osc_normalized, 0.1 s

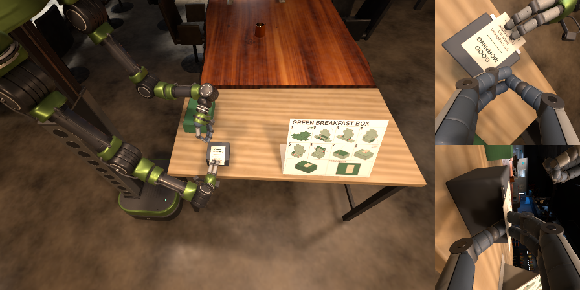R 604 -138 875, 18 98 -8, 1 8 100, 0, tips 0 -6 144, 12 6 146, -12 6 146. L 551 -49 957, 12 -40 -91, -69 -69 21, 0, tips 0 5 144, 12 -3 146, -12 -5 146. Base. Camera 718 -664 1817, -10 56 -82, 99 8 -7

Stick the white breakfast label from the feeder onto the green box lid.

[-0.001, -0.019, 0.000, 0.000, 0.000, 0.000, 1.00, 0.000, 0.000, 0.000, 0.000, 0.000, 0.000, 0.000, 0.000, 0.000, 0.000, 0.002, 0.000, 0.000, 0.000, 0.000, 1.00, 0.000, 0.000, 0.000, 0.000, 0.000, 0.000, 0.000, 0.000, 0.000, 0.000, 0.000, 0.000]
